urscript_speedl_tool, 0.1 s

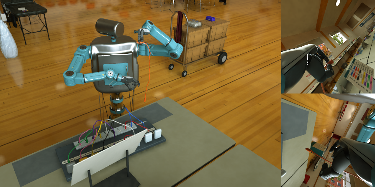R -26 932 1562, 68 44 -58, 65 0 76, 29, tips 16 16 107, 16 78 108, 6 44 74. L -5 569 1522, -15 66 -74, 13 75 65, 1, tips 18 -34 106, 19 -56 108, 7 -45 62. Base. Camera 1244, 0 53 85, 100 0 0

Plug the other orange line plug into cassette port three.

speedl(in_tool([0.000, 0.000, 0.000, 0.00, 0.00, 0.00]), a=5) # right
rq_move(177) # right
set_thumb([0.000, 0.000, 0.000]) # right
set_index([0.000, 0.000, 0.000]) # right
set_middle([0.000, 0.000, 0.000]) # right
speedl(in_tool([0.000, 0.000, 0.000, 0.00, 0.00, 0.00]), a=5) # left
rq_move(255) # left
set_thumb([0.000, 0.000, 0.000]) # left
set_index([0.000, 0.000, 0.000]) # left
set_middle([0.000, 0.000, 0.000]) # left
set_base([0.000, 0.000, 0.00])
